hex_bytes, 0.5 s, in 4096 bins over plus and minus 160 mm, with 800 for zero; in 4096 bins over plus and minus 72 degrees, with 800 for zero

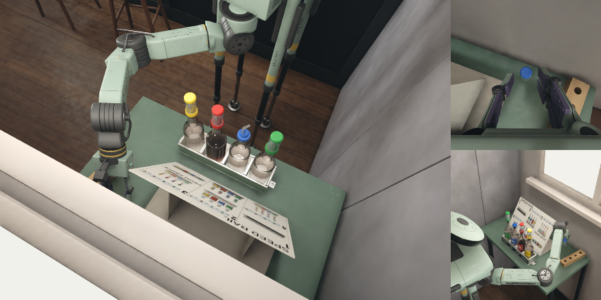R -262 730 198, -7 82 -56, -99 0 12, 45. Base. Camera 847, 5 90 44, 100 -5 0

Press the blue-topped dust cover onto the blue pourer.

8007FB83B8008008009FF800800800
